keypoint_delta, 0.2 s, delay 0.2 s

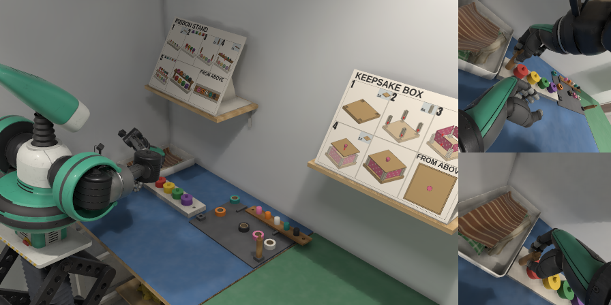R -311 1077 1869, -1 100 3, 69 -1 72, 13, tips 15 32 124, 24 60 125, 6 60 125, -10 43 56, -22 42 51. L -364 1075 1732, 71 24 -66, -61 -26 -75, 22, tips 15 -28 124, 21 -66 126, 4 -66 125, -13 -66 122, -27 -68 109. Base. Camera 1165, 0 47 88, 100 -1 0

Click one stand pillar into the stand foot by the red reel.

R500495500509500510491501491t504532486i497483494m500485492r500500499l501499501 L500500500497499496503502503i500500499m500499500l500500500 B500500500
